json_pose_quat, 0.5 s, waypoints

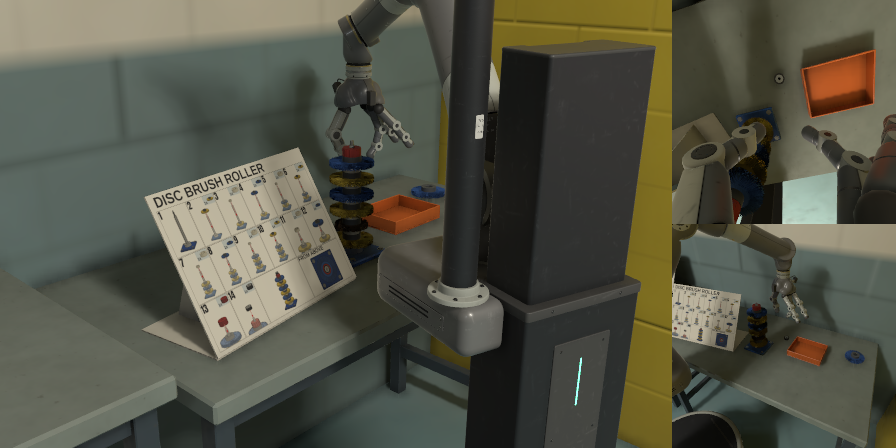R 642 -74 210, 1 0 -100, 1 -100 0, 48, tips 0 -37 176, 30 124 157, 0 35 178, -30 124 157. Base. Camera -873 792 651, 83 -44 -34, -47 -88 0
{"arm": {"position": [0.642, -0.074, 0.210], "rotation": [0.001, 1.000, 0.007, 0.004], "gripper": 0.048, "thumb": [0.000, -0.037, 0.176], "index": [0.030, 0.124, 0.157], "middle": [0.000, 0.035, 0.178], "ring": [-0.030, 0.124, 0.157]}, "base": [0.000, 0.000, 0.000]}

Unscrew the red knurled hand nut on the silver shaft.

{"arm": {"position": [0.590, -0.059, 0.266], "rotation": [0.003, 0.912, -0.410, 0.002], "gripper": 0.049, "index": [0.030, 0.125, 0.157], "ring": [-0.030, 0.125, 0.157]}, "base": [0.001, 0.000, 0.000]}
